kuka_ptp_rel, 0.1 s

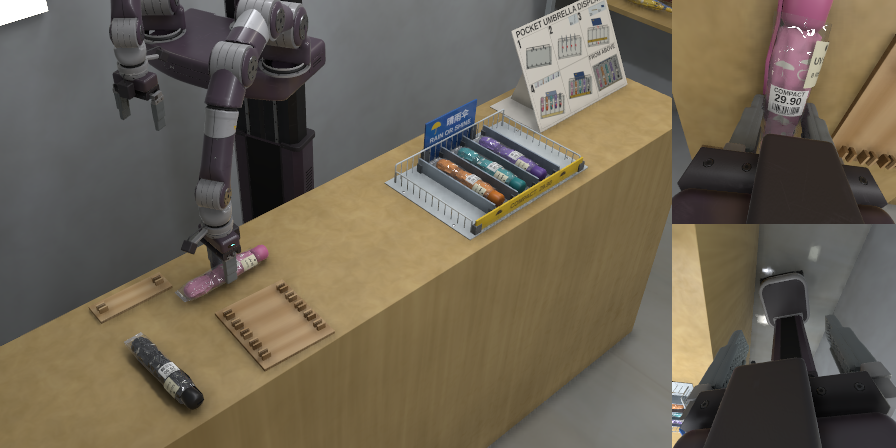R joints -28 14 20 116 0 31 28, 348 -39 1209, 0 0 -100, 0 -100 0, 94. L joints 11 60 30 62 -1 29 149, 507 276 979, -1 0 -100, 36 93 0, 47. Torso joints 956. Base. Camera 1635 1177 2277, -68 -37 -63, -47 88 -1

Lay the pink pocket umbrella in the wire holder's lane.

R: PTP_REL {A1 -0.05, A2 -0.07, A3 0.01, A4 0.07, A5 -0.02, A6 -0.03, A7 0.07}
L: PTP_REL {A1 0.60, A2 -3.49, A3 0.78, A4 2.79, A5 0.04, A6 -0.04, A7 -1.63}
L: GRIP(36.8)
